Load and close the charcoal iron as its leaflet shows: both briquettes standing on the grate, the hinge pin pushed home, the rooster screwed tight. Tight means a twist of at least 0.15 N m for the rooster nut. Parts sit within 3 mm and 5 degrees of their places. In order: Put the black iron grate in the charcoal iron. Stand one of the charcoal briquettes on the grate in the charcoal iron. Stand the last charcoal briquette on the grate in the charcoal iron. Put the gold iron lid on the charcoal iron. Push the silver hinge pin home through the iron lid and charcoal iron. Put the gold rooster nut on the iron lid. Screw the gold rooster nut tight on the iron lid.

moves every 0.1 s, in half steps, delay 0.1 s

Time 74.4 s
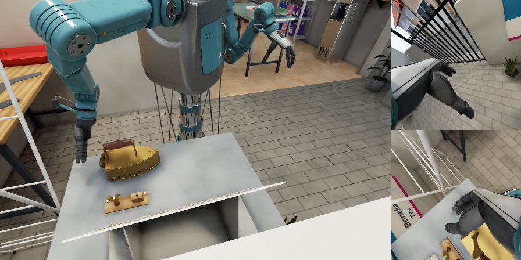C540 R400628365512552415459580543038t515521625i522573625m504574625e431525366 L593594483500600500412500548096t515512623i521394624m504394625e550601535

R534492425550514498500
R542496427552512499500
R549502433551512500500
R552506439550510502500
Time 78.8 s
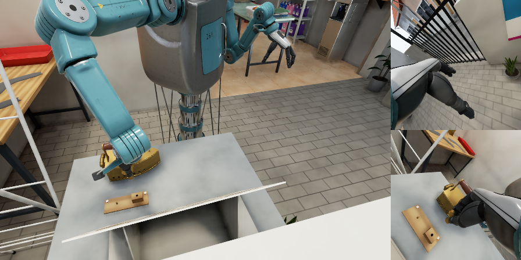C540 R447626353500600500444500583002t515539625i521556626m504557625e434523364 L593594483500600500412500548096t515512623i521394624m504394625e550601535

R540478582502464501500
R535484584502466501500
R528492583502466501500
R519502580503468499500
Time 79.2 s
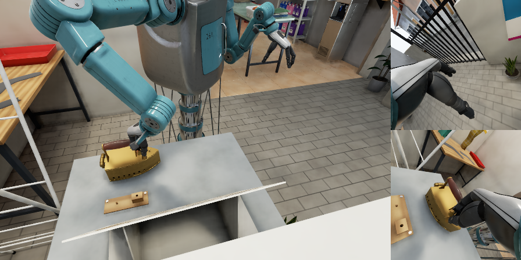C540 R456621369500600499425500566002t515539625i521556626m504557625e433519365 L593594483500600500412500548096t515512623i521394624m504394625e550601535

R504514564503472499500
R487526536503480499500
R482524514500488500500
R489514504500494500500
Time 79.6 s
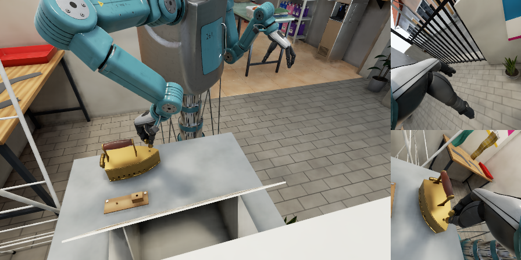C540 R457623382500600500413500549002t515539625i521556626m504557625e435523364 L593594483500600500412500548096t515512623i521394624m504394625e550601535

hold
hold
hold
R501504498498498504500
